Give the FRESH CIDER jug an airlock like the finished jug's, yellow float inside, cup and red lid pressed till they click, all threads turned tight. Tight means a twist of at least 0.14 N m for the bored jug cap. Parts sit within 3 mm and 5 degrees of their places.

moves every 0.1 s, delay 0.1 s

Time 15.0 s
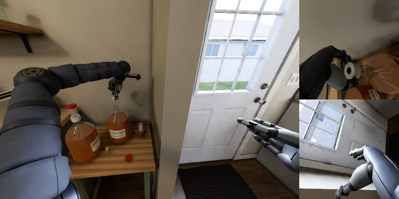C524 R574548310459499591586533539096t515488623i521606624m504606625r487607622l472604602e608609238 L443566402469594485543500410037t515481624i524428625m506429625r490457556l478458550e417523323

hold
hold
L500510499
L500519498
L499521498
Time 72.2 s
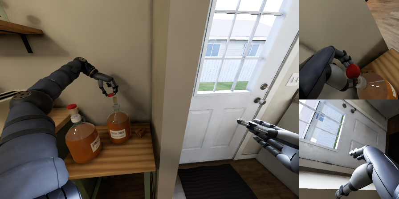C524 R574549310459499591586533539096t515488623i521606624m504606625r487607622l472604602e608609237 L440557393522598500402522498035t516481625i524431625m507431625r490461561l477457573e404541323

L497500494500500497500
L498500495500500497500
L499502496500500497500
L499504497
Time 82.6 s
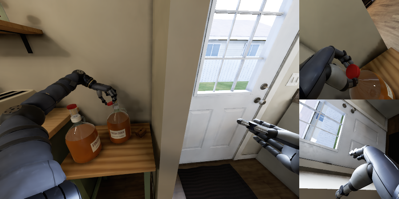C524 R574549310459499591586533539096t515488623i521606624m504606625r487607622l472604602e608609237 L438571391528596501404528498035t516481625i524431625m507431625r490463559l474427603e396551319

L499500497
hold
hold
L500501500
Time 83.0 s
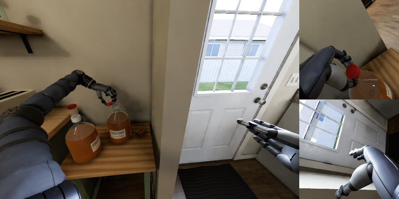C524 R574549310459499591586533539096t515488623i521606624m504606625r487607622l472604602e608609237 L438571390528596500404528498035t516481625i524431625m507431625r490463559l474427603e396552318

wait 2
Ll500495500
L501501501
Ll500495500
L501500501l499495500
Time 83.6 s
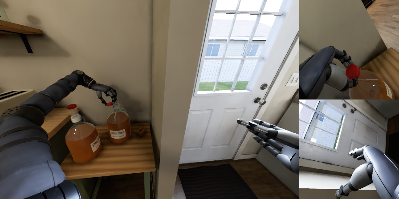C524 R574549310459499591586533539096t515488623i521606624m504606625r487607622l472604602e608609237 L438571390528596501404528498035t516481625i524431625m507431625r490463559l474423603e396552318

Ll499495500
L501499500l499495500
hold
Ll498495500
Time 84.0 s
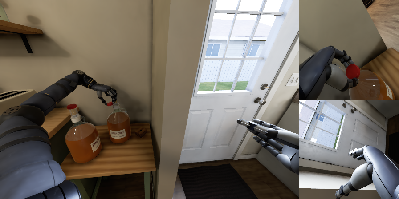C524 R574549310459499591586533539096t515488623i521606624m504606625r487607622l472604602e608609237 L438571391528596500404528498035t516481625i524431625m507431625r490463559l473419603e396552318

Ll499502501
Li499505499m500505499
Ll498502501
Ll498502501
Lm500506498l498502501
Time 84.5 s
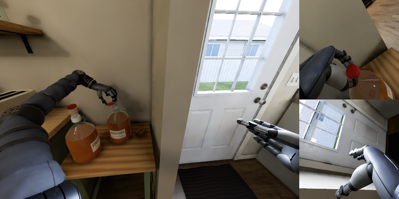C524 R574549310459499591586533539096t515488623i521606624m504606625r487607622l472604602e608609237 L438571391528596501404528498035t516481624i524430625m507431626r490463559l472421604e396552318

Ll498502501
hold
hold
hold
hold
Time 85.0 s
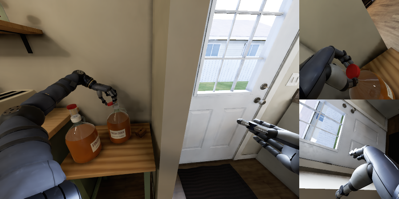C524 R574549310459499591586533539096t515488623i521606624m504606625r487607622l472604602e608609237 L438571391528596501404528498035t516481624i524430626m507431626r490463559l470424605e396552318

L499499500
L499497499
L497497497
L496499496
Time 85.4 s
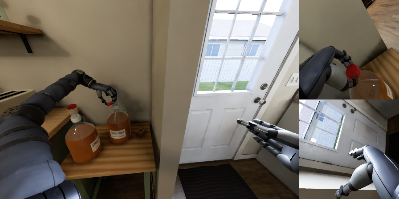C524 R574549310459499591586533539096t515488623i521606624m504606625r487607622l472604602e608609237 L438570390528596500404528498035t516481624i524430626m507431626r490463559l470424605e396551318

L497500498
hold
L500501500
hold
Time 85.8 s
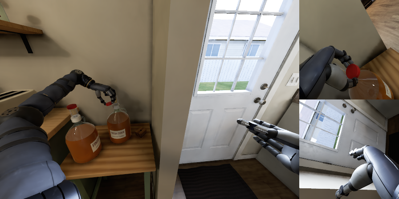C524 R574549310459499591586533539096t515488623i521606624m504606625r487607622l472604602e608609237 L437570390528596501404528498035t516481624i524430626m507431626r490463559l470424605e395552318

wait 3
L500501500
hold
hold
L501501500l502501501
hold
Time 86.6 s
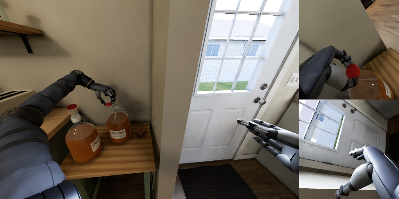C524 R574549310459499591586533539096t515488623i521606624m504606625r487607622l472604602e608609237 L436571390528596501404528498035t516481624i524430626m507431626r490463559l470423605e395552318

L501501500l502501501
L501501501499500500500l503501501
L502501501l503501501
Li499505499m500505498l502502501
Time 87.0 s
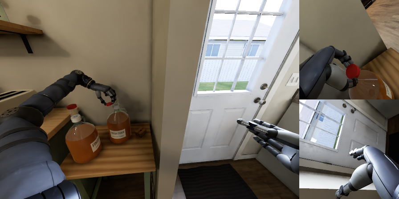C524 R574549310459499591586533539096t515488623i521606624m504606625r487607622l472604602e608609237 L437571390529596501404529498035t516481624i524430626m507431626r490463559l472424606e395552318

hold
hold
L500502500
hold
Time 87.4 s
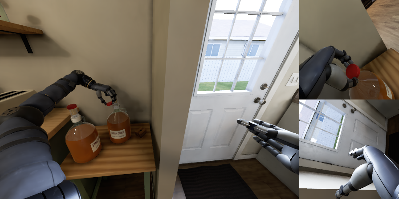C524 R574549310459499591586533539096t515488623i521606624m504606625r487607622l472604602e608609237 L437570390529596501404529498035t516481624i524430626m507430626r490463559l474424607e396552318

hold
L500502501
L501502501
L501502501
hold
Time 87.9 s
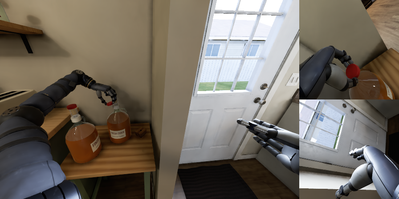C524 R574549310459499591586533539096t515488623i521606624m504606625r487607622l472604602e608609237 L438570390529596501404529498035t516480624i524430626m507430626r490463559l474424607e396552318

L500502501
hold
hold
hold
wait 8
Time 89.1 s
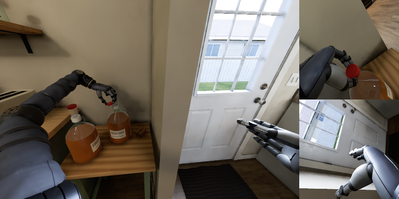C524 R574549310459499591586533539096t515488623i521606624m504606625r487607622l472604602e608609237 L438570390529596501404529498035t516480624i524430626m507430626r490463559l474424607e396552318

hold
hold
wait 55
L499502501
hold
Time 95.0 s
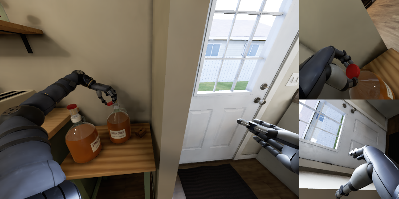C524 R574549310459499591586533539096t515488623i521606624m504606625r487607622l472604602e608609237 L438570390529596501404529498035t516480624i524430626m507430626r490463559l474424607e396552318

hold
hold
L499501501
L499498501
L500493500
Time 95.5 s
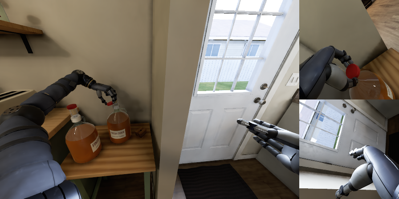C524 R574549310459499591586533539096t515488623i521606624m504606625r487607622l472604602e608609237 L438570391529596501404529499035t516480624i524430626m507430626r490463559l475424607e396551319

L500488500l499502501
L500485499l499502501
L501479499
L501475500l499500501
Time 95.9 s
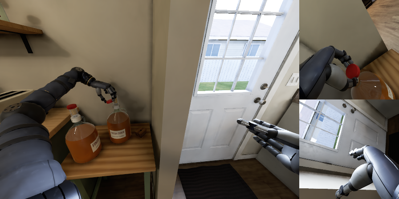C524 R574549310459499591586533539096t515488623i521606624m504606625r487607622l472604602e608609237 L437567391529596500404529498035t516480624i524430626m507430626r490463559l474426608e397549319

L501479502500500501500
L502486504500500503500l500499500
L506493509500500507500
L509499514500500510500
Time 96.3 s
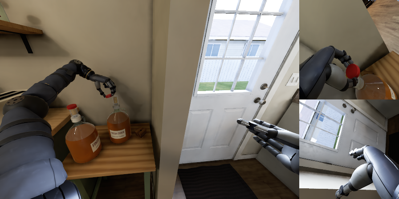C524 R574548310459499591586533539096t515488623i521606624m504606625r487607622l472604602e608609237 L438558391528596500404528498035t516480624i524430626m507430626r490463559l473426609e401543321

L511502517500500512500
L511502518499500513500
L509501515500500511500
L506501510500500507500
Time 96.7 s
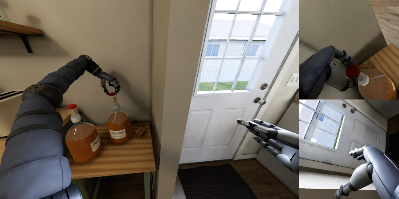C524 R574549310459499591586533539096t515488623i521606624m504606625r487607622l472604602e608609237 L441557398510600499400510498035t516480624i524430626m507430626r490463559l473426608e414535328

L502501504500500503500
L500500501
hold
hold
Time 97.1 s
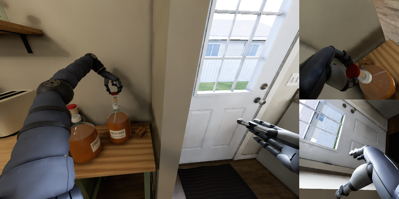C524 R574549310459499591586533539096t515488623i521606624m504606625r487607622l472604602e608609237 L443558401503600499400503498035t516480624i524430626m507430626r490463559l473426608e420533331

hold
hold
L500504500502500500500
L500508499504500500500
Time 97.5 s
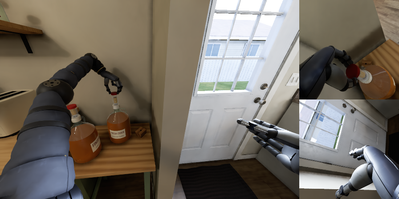C524 R574549310459499591586533539096t515488623i521606624m504606625r487607622l472604602e608609237 L443558401503600499400503498035t516480624i524430626m507430626r490463559l473426608e420533331

L500509499503500500500
L500509499
hold
L500501500
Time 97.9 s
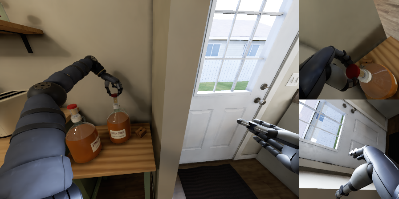C524 R574548310459499591586533539096t515488623i521606624m504606625r487607622l472604602e608609237 L443562401503600503400503498035t516480624i524430626m507430626r490463559l473426608e414535328

hold
hold
L500500500t501490498i499504499m500504498
Lt500496500i500501500m500501500
Lt500501500i500499500m500499500
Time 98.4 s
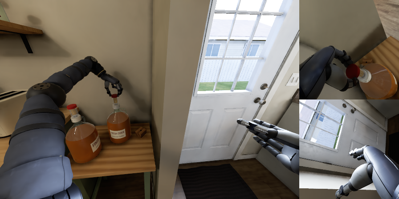C524 R574549310459499591586533539096t515488623i521606624m504606625r487607622l472604602e608609237 L443562401503600503400503498035t516480624i524429626m507430626r490463559l473426608e414535328

L500499500t500502500i500498500m500498500
L500496500500500501500t500503500i500497500m500497500
L501493499499500502500t500504500i500496500m500496500
L501491499498500502500t500505500i500493500m500492500r500499503l504526486
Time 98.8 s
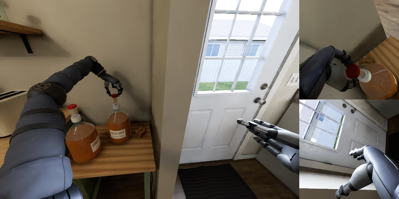C524 R574549310459499591586533539096t515488623i521606624m504606625r487607622l472604602e608609237 L443561401503600503400503498040t516483624i524427626m507428626r490463559l473426608e415535328

L500492500498500502500t499502500i500495500m500494500r500499504l506536471
L500496500r500498506l505530463
L500499500l502512472
Ll501502484
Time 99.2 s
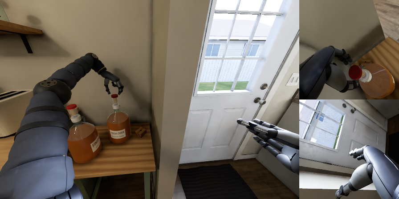C524 R574549310459499591586534539096t515488623i521606624m504606625r487607622l472604602e608609237 L443558401500600501400500498050t515486624i524421626m507421626r490461563l479460582e418533330

Ll500498491
Lt500495500i500505500m499505500r500499501l500499491
Lm499506500l500499494
Lt500495500i500506500m500506500
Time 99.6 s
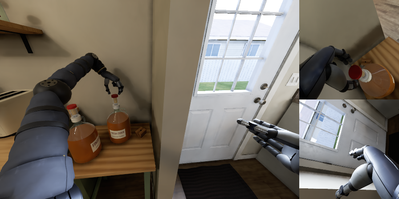C524 R574549310459499591586533539096t515488623i521606624m504606625r487607622l472604602e608609237 L443558401500600501400500498049t515485625i524422626m507421626r490460565l478461563e418533330

Lt500496500i500506500m500506500
Lt500496500i500506500m500506500
Lt500496500i500506500m500506500
Lt500495500i500506500m500506500
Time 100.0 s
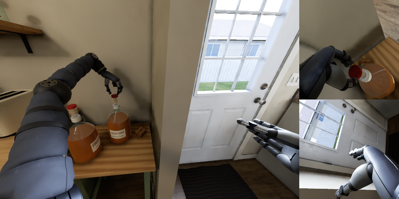C524 R574549310459499591586533539096t515488623i521606624m504606625r487607622l472604602e608609237 L443558401500600501400500498035t515479625i524430626m506430626r490460566l478461560e418533330

Lt500495500i500506500m500506500
Lt500495500i500507500m500506500
L500502500t500495500i500507500m500506500
L500504500t500495500i500507500m500506500
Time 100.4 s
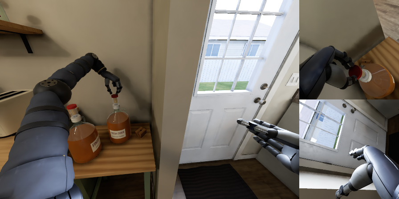C524 R574549310459499591586533539096t515488623i521606624m504606625r487607622l472604602e608609237 L443558401500600501400500498022t515474625i524437626m506437626r490460566l478461560e418533330

L500506499t500495500i500507500m500506500
L500506499t500494500i500507500m500506500
L499508500t500499499i500507499m500506499
L499511501t501492498i499504498m500503498
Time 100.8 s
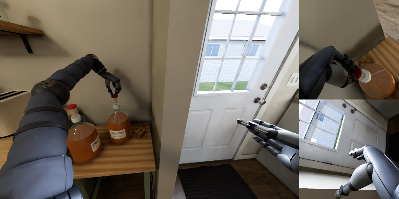C524 R574549310459499591586533539096t515488623i521606624m504606625r487607622l472604602e608609237 L443560401500600501400500498011t514471625i524445626m506444626r490460566l478461560e417534330

L499513502t502489497i499504498m500502498r500500498l501500498
L498514502
L499516502r500500497l501500497
L500518503
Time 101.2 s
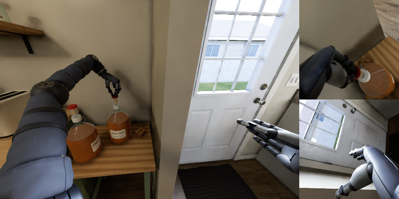C524 R574548311459499591586533539096t515488623i521606624m504606625r487607622l472604602e608610238 L443560401500600502400500498005t512470624i523450625m506448624r490460565l479461559e416534330

L500520504
L499522504
L499503504499500500500
L499503505498500500500
